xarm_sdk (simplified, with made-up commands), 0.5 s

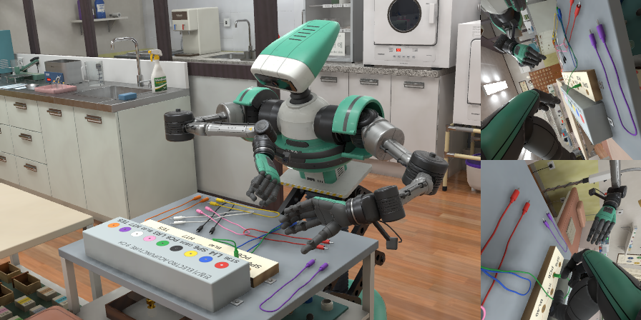R 478 98 123, 60 -21 -77, 27 96 -5, 11, tips 17 29 106, 17 66 108, 7 44 74, -10 40 66, -22 39 59. L 639 355 146, 74 -51 -43, 57 82 0, 96, tips 15 12 123, 21 -106 124, 4 -106 125, -13 -107 122, -28 -104 102. Base. Camera 1573 1043 676, -71 -64 -28, -66 75 -5
right.set_servo_cartesian([477.9, 98.2, 123.0, -176.1, 39.2, 166.7])
right.set_gripper_position(96)
right.move_thumb(17.3, 28.7, 106.3)
right.move_index(17.4, 65.5, 107.8)
right.move_middle(6.5, 43.5, 74.1)
right.move_ring(-9.9, 40.3, 65.7)
right.move_little(-21.6, 39.2, 59.4)
left.set_servo_cartesian([638.8, 354.8, 145.9, -180.0, 64.7, 145.3])
left.set_gripper_position(850)
left.move_thumb(15.0, 12.0, 123.1)
left.move_index(21.1, -105.7, 124.2)
left.move_middle(4.0, -106.2, 125.3)
left.move_ring(-12.5, -106.9, 121.6)
left.move_little(-28.1, -104.4, 102.2)
base.move(0.0, 0.0, 0.0)

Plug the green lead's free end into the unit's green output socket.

right.set_servo_cartesian([355.3, 41.5, 106.8, -173.4, 12.8, 159.2])
right.set_gripper_position(98)
right.move_thumb(16.7, 27.9, 106.5)
right.move_index(17.0, 65.7, 107.9)
right.move_middle(6.5, 43.5, 73.5)
right.move_ring(-10.0, 40.2, 64.9)
right.move_little(-21.1, 39.0, 59.5)
left.set_servo_cartesian([639.0, 354.6, 145.5, -180.0, 64.7, 145.3])
